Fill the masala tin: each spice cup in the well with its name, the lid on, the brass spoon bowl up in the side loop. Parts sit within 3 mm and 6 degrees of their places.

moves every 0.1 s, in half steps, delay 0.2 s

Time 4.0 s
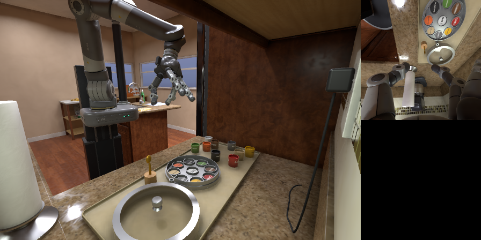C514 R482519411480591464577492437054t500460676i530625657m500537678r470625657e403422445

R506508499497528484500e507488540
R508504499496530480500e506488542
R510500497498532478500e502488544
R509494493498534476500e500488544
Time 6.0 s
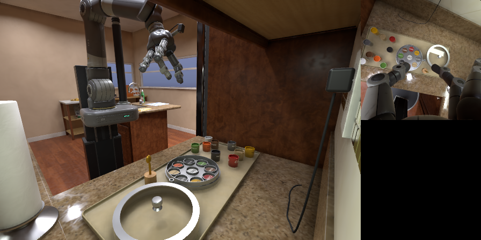C514 R495495401534586463449484415054t500460676i530625657m500537678r470625657e392414481

R499480492503508488500
R499486494501506492500e488500499
R500494498500504496500
R500498502500500498500
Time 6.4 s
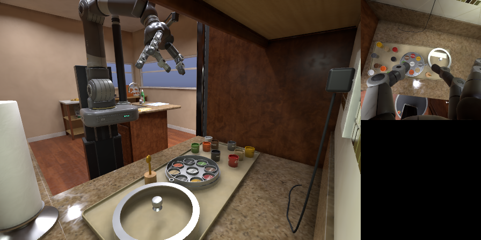C514 R496489398541583462440493421054t500460676i530625657m500537678r470625657e389414483

hold
R500500498
hold
hold
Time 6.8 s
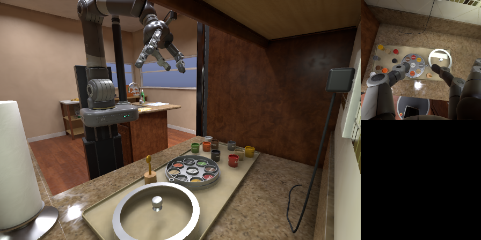C514 R496488398543582461438495421054t500460676i530625657m500537678r470625657e388414483

hold
R500504500
R500512500e500512500
R500522500e500524500
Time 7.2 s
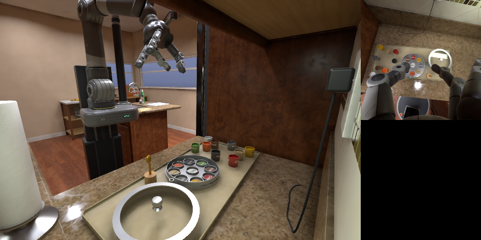C514 R496488398543582461438495421054t500460676i530625657m500537678r470625657e388414483

R500532500e500536500
R500540500e500540500
R500548500e500542500
R500550500e502542500
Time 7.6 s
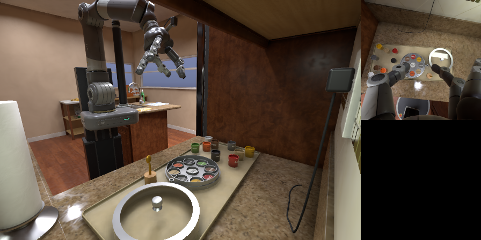C514 R496494398542582461438495421054t500460676i530625657m500537678r470625657e388419482

R500548500e500542500
R498544500e500542500
R498542502e500542500
R500542500e500542500
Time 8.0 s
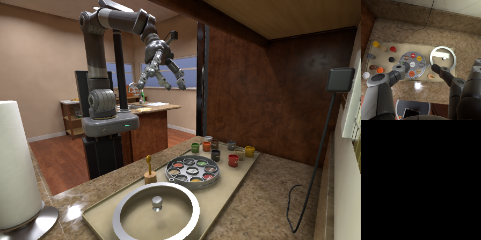C514 R496505398543582461438495421054t500460676i530625657m500537678r470625657e388428482

R500542500e500542500
R500540500e500542500
R500540500e500542500
R500540500e500542500
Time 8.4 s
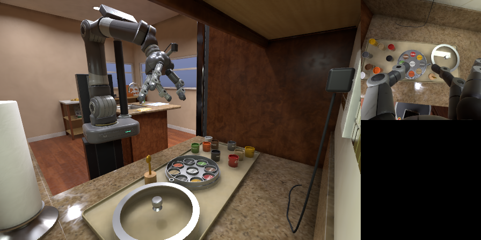C514 R496514398543582461438495421054t500460676i530625657m500537678r470625657e388438482

R500542500e500542500
R500542500e500542500
R498542500e500542500
R498540500e500542500
